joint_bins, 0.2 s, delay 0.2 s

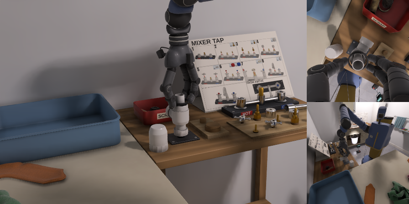R joints 129 13 -121 88 -71 38 -118, 819 -12 137, 1 0 -100, 14 -99 0, 51, tips 0 -38 176, 15 36 178, -15 34 178. Torso joints 443. Base. Camera -66 778 513, 75 -58 -31, -62 -78 -5

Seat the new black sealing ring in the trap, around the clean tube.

129 132 131 137 132 117 135 61 128 128 128 128 128 128 128 128 128 128 128 128 128
